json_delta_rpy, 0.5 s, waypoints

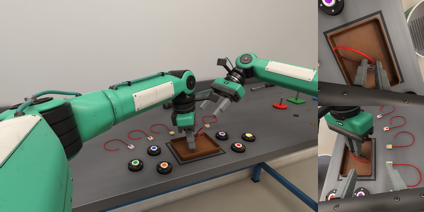R 694 -178 101, -10 74 -66, 99 14 1, 58. L 630 -77 26, -10 -18 -98, -86 50 0, 15. Camera 155 193 393, 87 -29 -40, -33 -94 -2

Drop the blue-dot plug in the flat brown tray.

{"right": {"position": {"x": -0.1, "y": 0.2, "z": -0.1}, "rotation": {"roll": -0.1, "pitch": 0.0, "yaw": 0.0}}, "left": {"position": {"x": 0.4, "y": -0.2, "z": 0.0}, "rotation": {"roll": 0.3, "pitch": -0.3, "yaw": 0.0}, "grip": 0.29}}
